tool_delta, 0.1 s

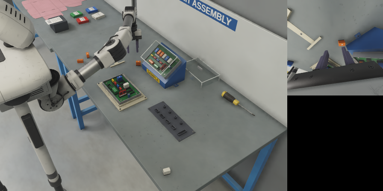R -77 948 1424, 3 97 -23, 99 0 11, 42. Base. Camera 1044, -1 68 74, 100 1 0

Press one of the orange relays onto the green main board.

R497526520503496517500 B500500500
